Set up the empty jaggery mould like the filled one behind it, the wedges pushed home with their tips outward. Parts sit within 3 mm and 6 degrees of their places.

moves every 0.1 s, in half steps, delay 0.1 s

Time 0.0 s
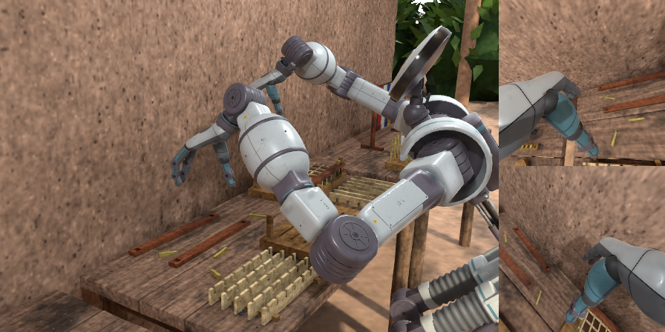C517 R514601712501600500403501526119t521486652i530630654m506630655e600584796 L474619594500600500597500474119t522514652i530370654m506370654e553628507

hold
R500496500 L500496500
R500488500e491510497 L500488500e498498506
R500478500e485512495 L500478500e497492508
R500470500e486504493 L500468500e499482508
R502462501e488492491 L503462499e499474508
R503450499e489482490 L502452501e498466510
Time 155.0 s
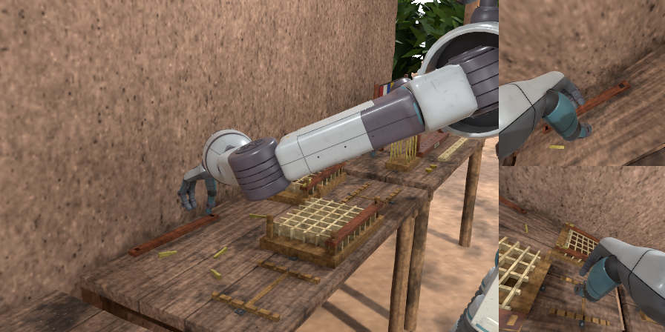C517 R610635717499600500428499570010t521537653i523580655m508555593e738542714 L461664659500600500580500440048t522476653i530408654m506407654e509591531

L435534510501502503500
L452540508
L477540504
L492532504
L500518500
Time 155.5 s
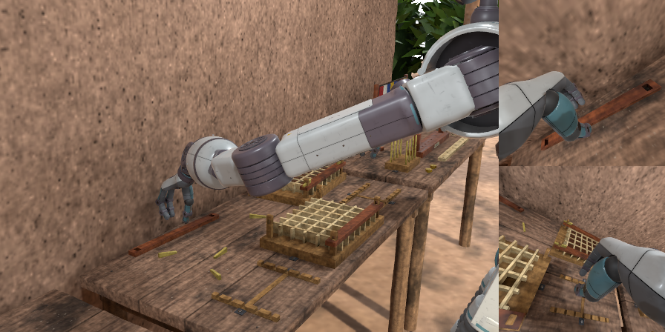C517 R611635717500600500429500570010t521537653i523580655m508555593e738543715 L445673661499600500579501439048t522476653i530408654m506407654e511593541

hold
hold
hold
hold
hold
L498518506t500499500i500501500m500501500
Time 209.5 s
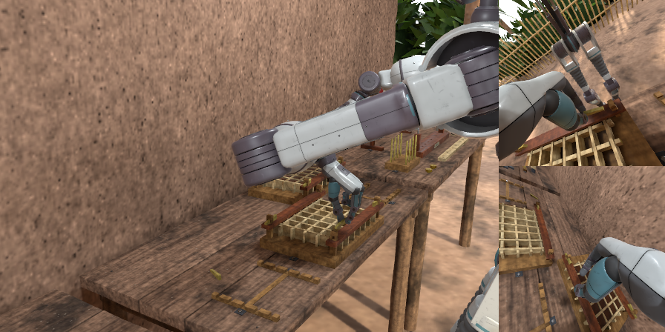C517 R590635749500600500402500479011t521536653i523581654m509554592e719554723 L576660626501600499413501549000t521453653i524430655m509445579e510589544

hold
hold
hold
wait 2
L498512499496494501500
L498522499491488501500
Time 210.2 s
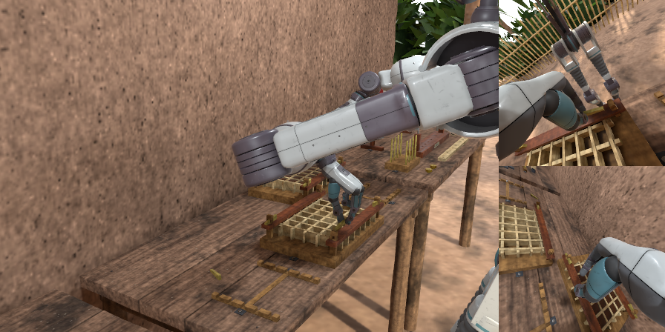C517 R590635749500600500402500479011t521536653i523581654m509554592e719554723 L576660626501600499413501549000t521453653i524430655m509445579e511589544

L498524495492490499500
L496514492
L495508492
L495506492
L495504490
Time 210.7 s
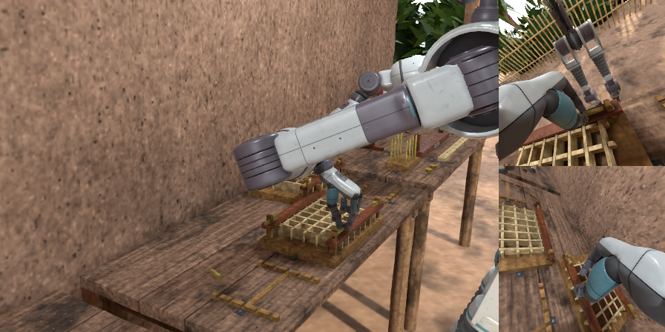C517 R590635749500600500402500479011t521536653i523581654m509554592e719554723 L575664625501600494410504544000t521453653i524430655m509445579e511591543

L495502490
L495500492
L495500492
L495500492
L495500492
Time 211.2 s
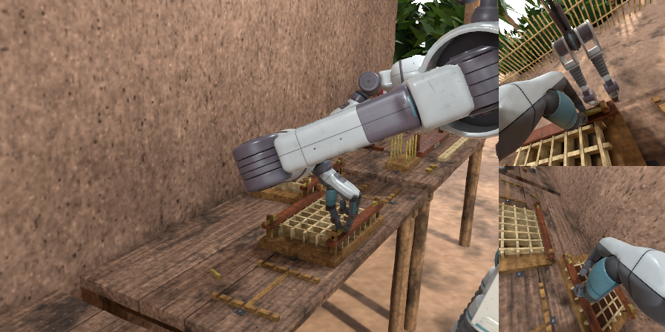C517 R590635749500600500402500479011t521536653i523581654m509554592e719554723 L574664623501600495410504544000t520452653i524430655m509445579e511591540

hold
Lt505488496m500499500
R500500500
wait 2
Lt502494499i501507498
Lt500499500i500500501
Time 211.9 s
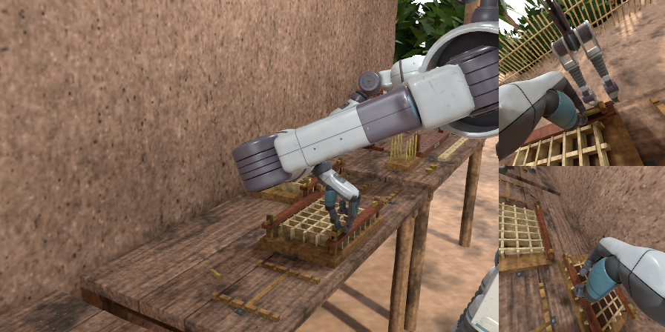C517 R590635749500600500402500479011t521536653i523581654m509554592e719554723 L573664622501600495410504543000t520452653i524430655m509444579e511591539

Lt500501500i500499500
hold
Lt501501500i500500499
Li500499500
Lt500505500i499495500m500500501
Lt501511500i499490500m500499504
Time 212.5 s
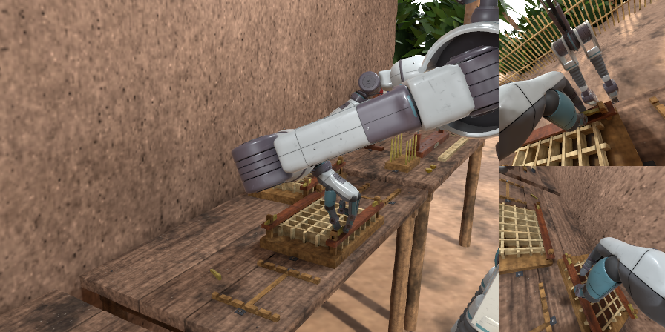C517 R590635749500600500402500479011t521536653i523581654m509554592e719554723 L573664622501600494410504544000t520455653i524428655m509444579e511591539

Lt501509500i499493500m500502508
Lm500504507
Lt501501500m500501507
Lm500499506
L504500506500498500500
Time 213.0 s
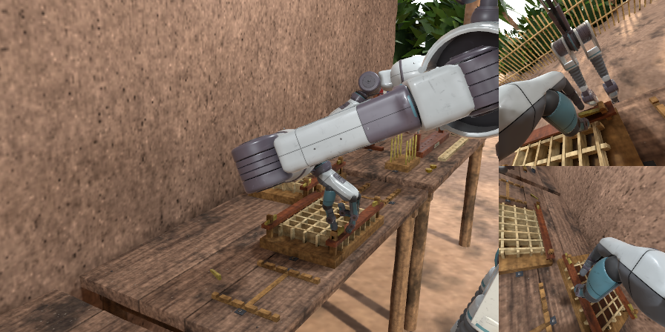C517 R590635749500600500402500479011t521536653i523581654m509554592e719554723 L573664622501600494410504544011t521464653i523419655m509447588e511591539

L509498516503496497500
L509498527506494496500m499500501
L504496531508494496500e501500509
L492496529505496498500m500500501
L480498520
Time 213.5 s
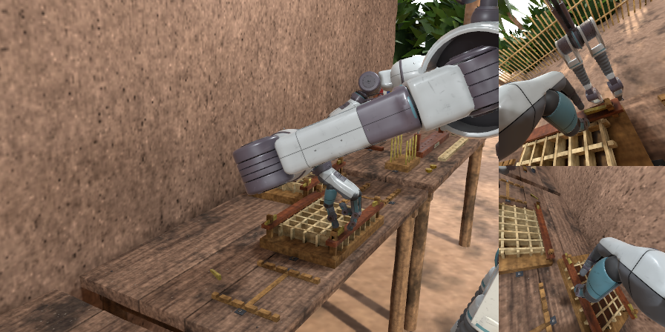C517 R590635749500600500402500479011t521536653i523581654m509554592e719554723 L575664626504600498409504541011t521464653i523419655m508446592e511592541

L475500506
L478500490
L482500479
L485500476
L484502475500500500500
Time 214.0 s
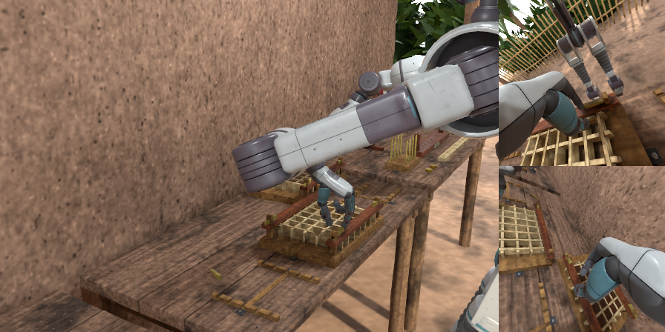C517 R590635749500600500402500479011t521536653i523581654m509554592e719554723 L570663628504600499408504540012t521464653i523418655m509445593e511591540

L485504476i500503499
L485508476
L489510479i501504499
L489510483i501506499
L492508487
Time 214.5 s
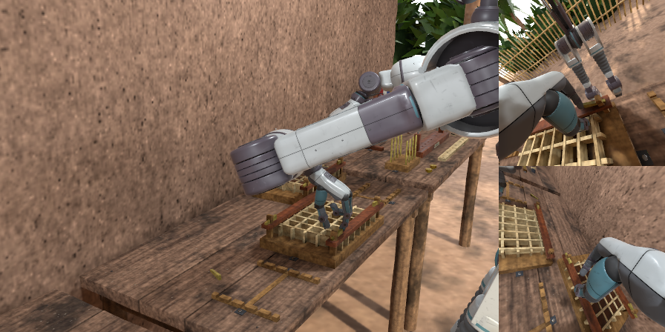C517 R591636749500600500402500479011t521536653i523581654m509554592e719554723 L568664624505600499408505539013t521464653i523416655m509445593e510591535

Li501506499
L495504492i501506499
Li501506499
Li501507499
hold
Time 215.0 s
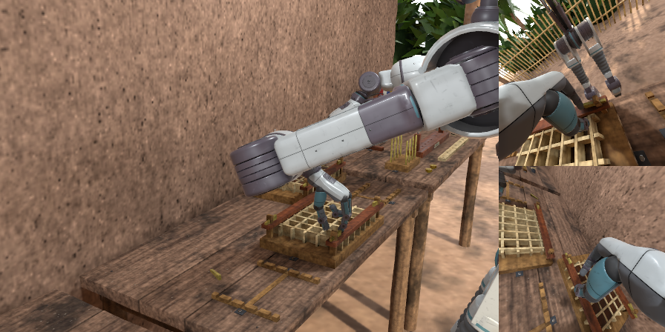C517 R591636749500600500402500479011t521536653i523581654m509554592e719554723 L567665623505600499408505539012t521464653i523418655m509445593e510591534

hold
hold
L495504492
hold
hold
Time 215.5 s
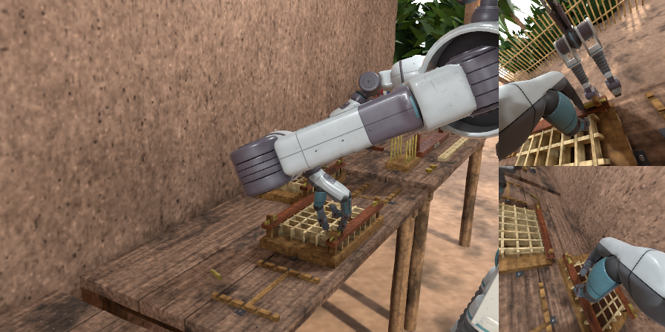C517 R591636749500600500402500479011t521536653i523581654m509554592e719554723 L567665623505600499408505539011t521464653i523420655m509445593e510591534

L495506492
L495506490
L493506489
Li501503499
hold
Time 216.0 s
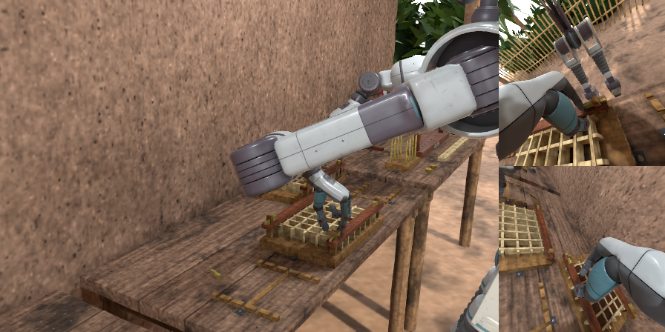C517 R591636749500600500402500479011t521536653i523581654m509554592e719554723 L567665622505600499408505539011t521464653i523421655m509445593e510591533

hold
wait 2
L498504499e498494506
L501502504
L502496507i500502499
L504488508
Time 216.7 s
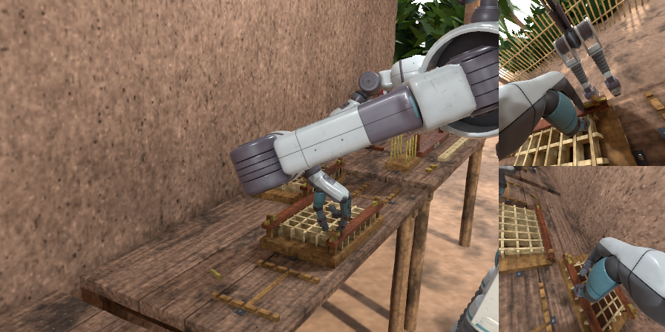C517 R590635749500600500402500479011t521536653i523581654m509554592e719554723 L567665623505600499408505539010t521464653i524421654m509445593e510591534

L502474507
L501466503500500500500i500498501
L494472498500492500500
L488486493500480500500i499498501
L477496487500466500500
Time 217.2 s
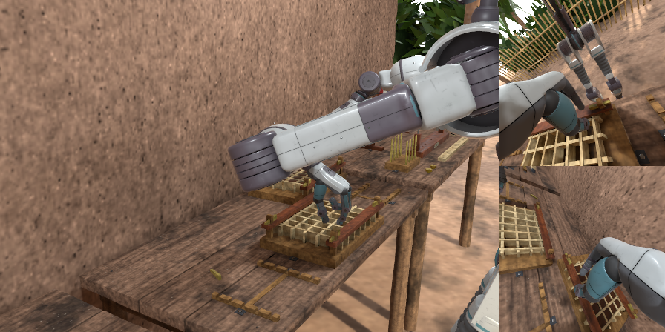C517 R590635749500600500402500479011t521536653i523581654m509554592e719554723 L566659624504600499407504537011t521464653i524421655m509445593e509588534

L470500483500456500500i500499500e494494430
L461502479500444500500e496492411
L455500477500436500500e501490398
L452500474500430500500e506492389
L452500474500428500500e509488388
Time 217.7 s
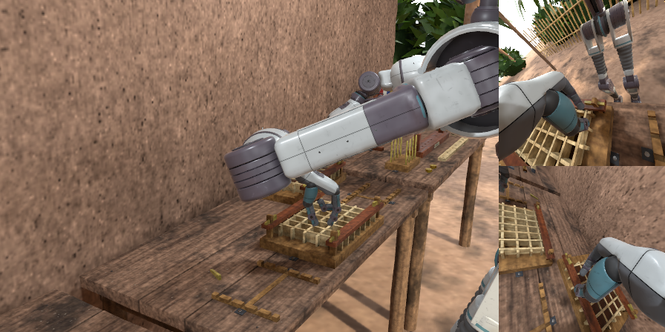C517 R590635749500600500402500479011t521536653i523581654m509554592e719554723 L558659619504600500400504492011t521464653i523420655m509445593e508587516

L452502474502428501500e514488390
L451498476502428501500e517484394
L451500476502428501500e520482399
L452502474503428499500e521480406
L451500476502428501500
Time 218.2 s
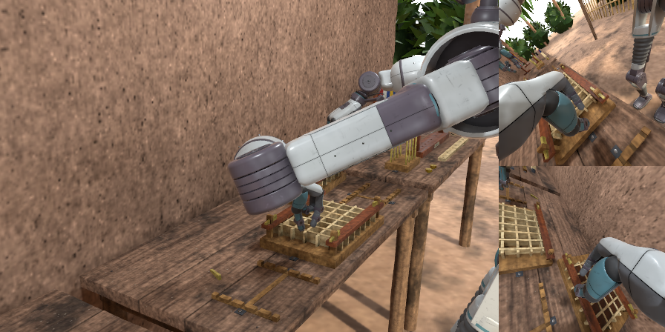C517 R590636748500600500402500479011t521536653i523581654m509554592e719554723 L545659613503600502424503435011t521464653i523420655m509445593e511583491

L452500474500426500500
L454500475500428500500
L452500474502428501500
L451500476502428501500
L453502477501428503500
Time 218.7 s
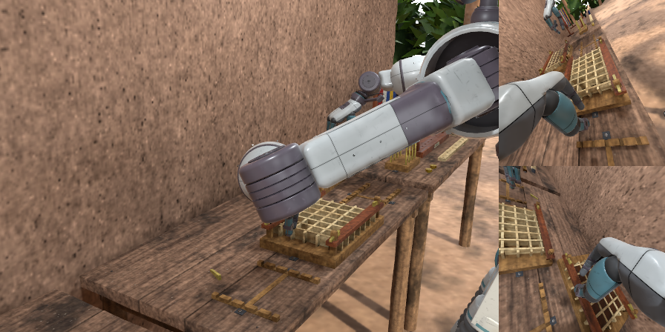C517 R590635749500600500402500479011t521536653i523581654m509554592e719554723 L533659607502600503477504403011t521464653i523420655m509445593e517579472

L453502477501428503500
L453500477501426503500
L451500476499426502500
L453500477499428502500
L451502476499428502500e516530497
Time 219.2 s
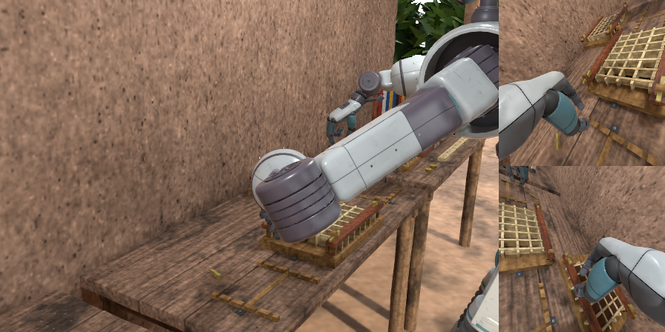C517 R590635749500600500402500479011t521536653i523581654m509554592e719554723 L521659602500600504539503408011t521464653i523420655m509445593e524583462

L451502478499428502500e510532508
L451500478499426504500e507536517
L452502479499426504500e503540527
L452500479499426504500
L453502477497428501500
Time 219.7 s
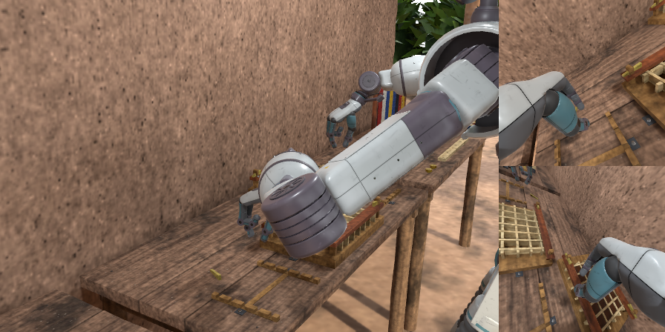C517 R590635749500600500402500479011t521536653i523581654m509554592e719554723 L509659596498600504586504449011t521464653i523420655m509445593e527591463

L453500477497428501500
L451500478497426503500
L452502479497426503500e493544559
L452502479497426501500e493538561
L452502479497428501500
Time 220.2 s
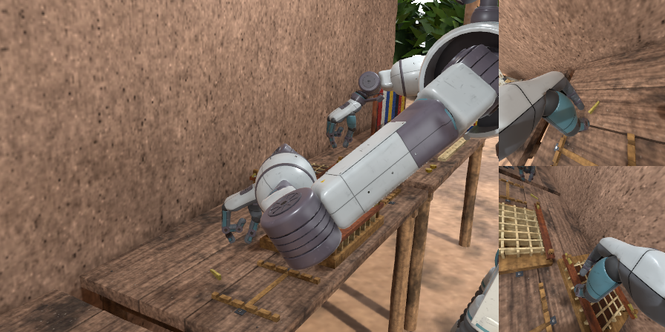C517 R590635749500600500402500479011t521536653i523581654m509554592e719554723 L496659590496600502600503509011t521464653i523420655m509445593e527601474

L454510479497430501500
L461536479496438501500
L468560484496448501500
L480572491497466501500e513536534
L491568497497482501500e510524520
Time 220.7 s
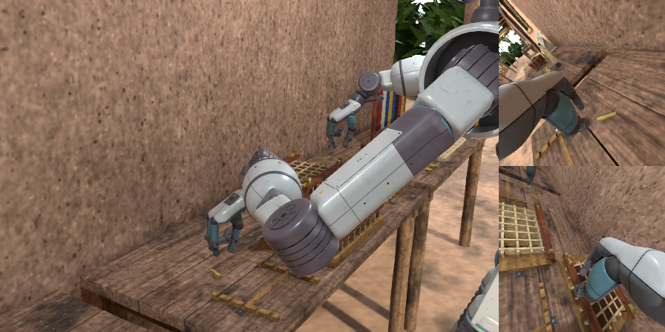C517 R590636749500600500402500479011t521536653i523581654m509554592e719554723 L486667585497600499581503558011t521464653i523420655m509445593e528612486

L497550497
L501534498
L500516500
hold
hold
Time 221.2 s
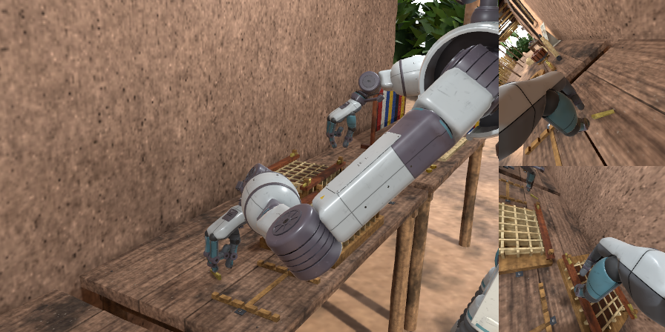C517 R590635749500600500402500479011t521536653i523581654m509554592e719554723 L485676585496600498578504562011t521464653i523420655m509445593e530616489

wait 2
Le492490497
Le479472499
Le467456499
Le464450500
Le465450502
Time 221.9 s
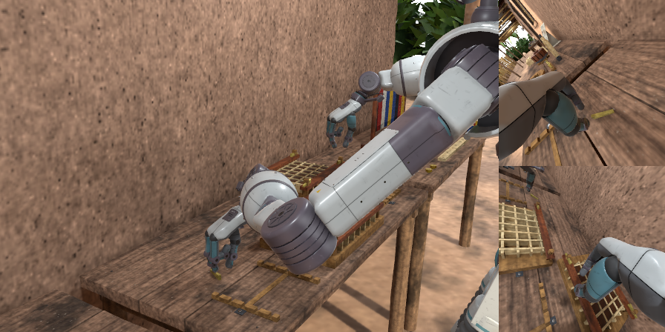C517 R590635749500600500402500479011t521536653i523581654m509554592e719554723 L485676585496600498579504562011t521464653i523420655m509445593e527611489

Le466450505
Le466450505
Le468452507
Le469452508
Le471450511
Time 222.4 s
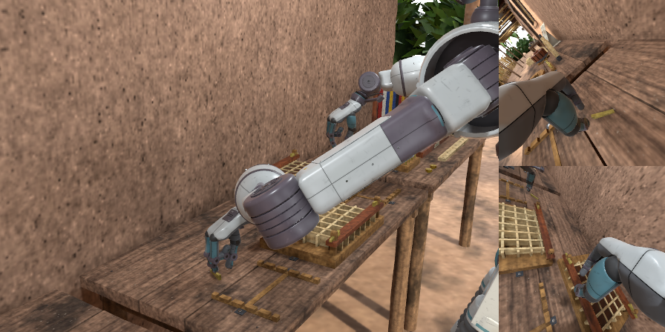C517 R590636748500600500402500479011t521536653i523581654m509554592e719554723 L486677585496600498579504562011t521464653i523420655m509445593e518599491

Le473450511
Le474450514
Le475450516
Le474450518
Le476452519
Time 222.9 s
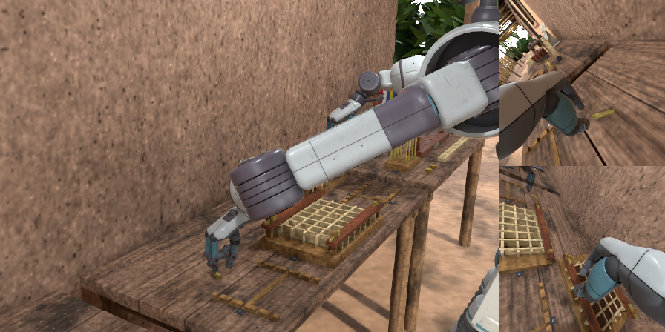C517 R590635749500600500402500479011t521536653i523581654m509554592e719554723 L485677585496600498579504562011t521464653i523420655m509445593e511586494

hold
hold
hold
hold
hold
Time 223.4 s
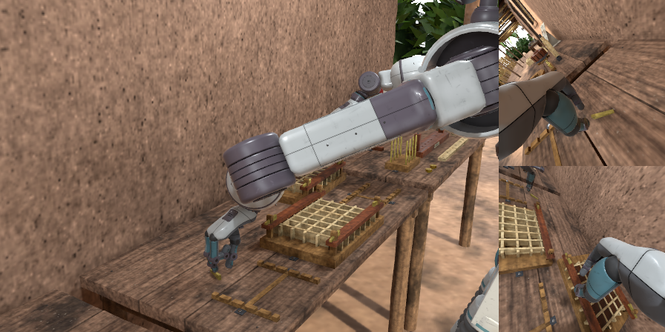C517 R590635749500600500402500479011t521536653i523581654m509554592e719554723 L485677585496600498579504562011t521464653i523420655m509445593e508580496

hold
L492516510t500499500i500501500e496502516
L484530520t500496500i500504500
L484540520499500497500t500496500i500504500
L489536513t500496500i500504500
L495526502t500496500i501504500
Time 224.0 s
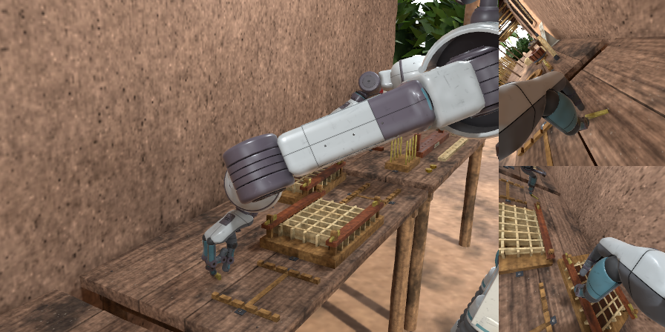C517 R590636749500600500402500479011t521536653i523581654m509554592e719554723 L483681587497600498579504562007t521461653i523423655m509445593e508582500

L500516500i501504500
Lt500496500i501505500
Lt500496500i500504500
Lt500496500i500504500
Lt500496500i500505500
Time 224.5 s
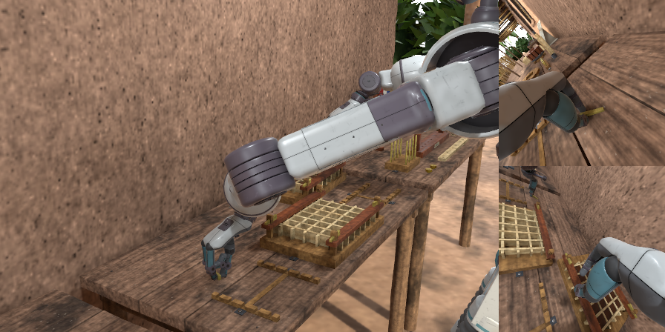C517 R591635748500600500402500479011t521536653i523581654m509554592e719554723 L483685588498600498579503562000t521456653i524429655m509445593e508584502

Lt500497499i500503499
Lt501492497i501508497m500500497
Lt502487495i502512495m500501496
Lt502486495i502512495m500501496
Li502513495m500500496
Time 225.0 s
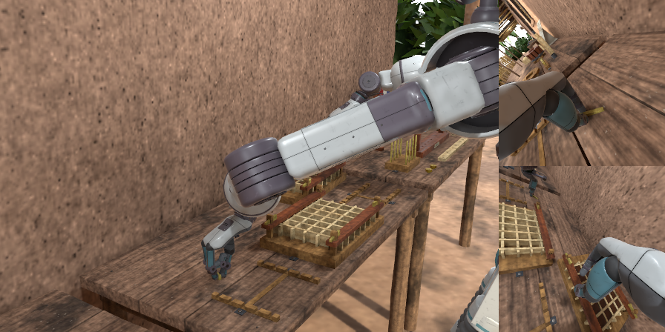C517 R590636749500600500402500479011t521536653i523581654m509554592e719554723 L483685588498600498579503562000t521454653i525431655m509446590e508584502

L500494500m500500496
L502482505m500500496
L508468513m500500496
L518462526e494486517
L528454540m500500496e492486529
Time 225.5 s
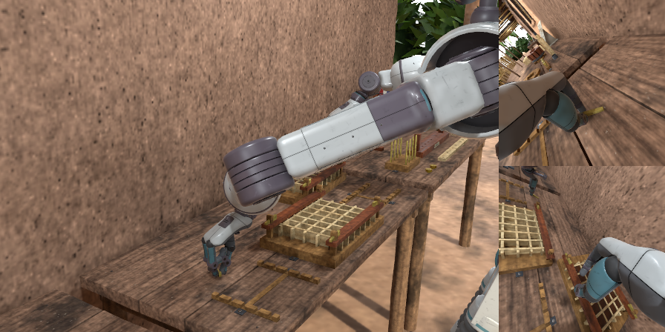C517 R590635749500600500402500479011t521536653i523581654m509554592e719554723 L483682589497600498579503562000t521454652i525431654m509446584e508583502

L535444555e489488541
L544436567e489490549
L552426580500504500500m500499498e488488562
L558426591500512500500e489486572
L566438600500520500500e492488582
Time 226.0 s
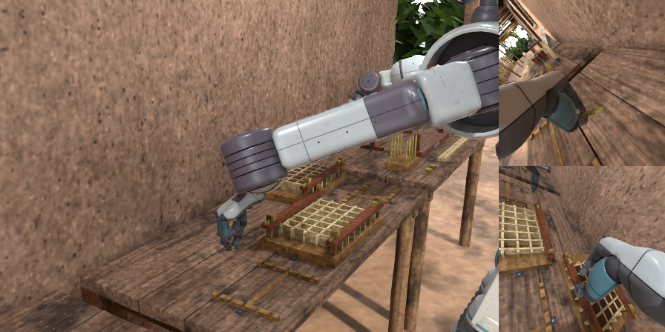C517 R590635749500600500402500479011t521536653i523581654m509554592e719554723 L493667603497600498579503561000t521454652i525431654m509445580e506580512

L570456606498532499500e495492585
L572470611498542499500e498490587
L576486613498550499500e501490585
L576494613500556500500e504490582
L576498613503560499500e508490577
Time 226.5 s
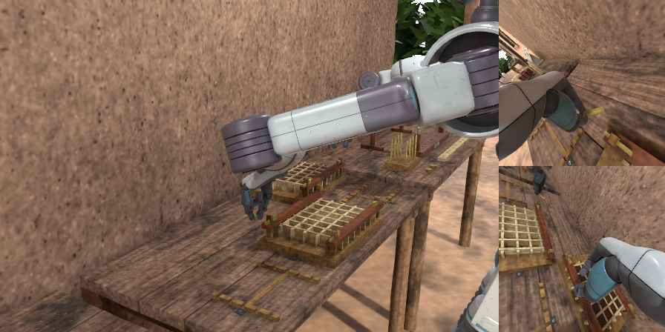C517 R590635749500600500402500479011t521536653i523581654m509554592e719554723 L511657630496600498594504535000t521454652i525431654m509445579e505577534

L576500613503560499500e510488574
L576500615503560499500e513486575
L576502613503560499500e515488576
L576502615503556499500e519490577
L576504615503548499500e524496581
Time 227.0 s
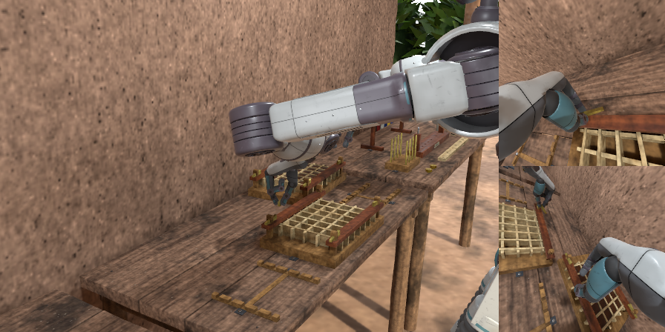C517 R590635749500600500402500479011t521536653i523581654m509554592e719554723 L530656658496600500599504484000t521454652i525431654m509445579e508574554

L572504611503534499500e533504586
L569508604503522499500e541512587
L563510595503512499500e546514585
L555510584e547516576
L546510568e543516564
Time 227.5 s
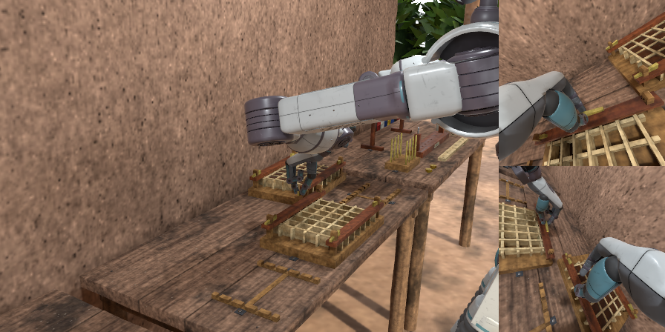C517 R590635749500600500402500479011t521536653i523581654m509554592e719554723 L549658685496600501590504457000t521454652i525431654m509445579e517575577

L536508553e537514552
L524506540e527510537
L515512524
L507514509
hold
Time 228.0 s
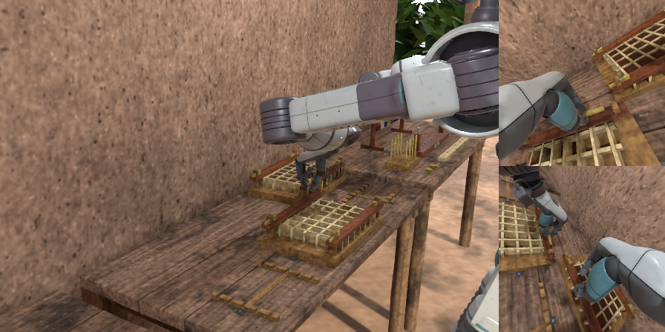C517 R590636749500600500402500479011t521536653i523581654m509554592e719554723 L557660698496600501590504457000t521454652i525431654m509445579e525578589

hold
hold
hold
hold
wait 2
L504508501499496502500
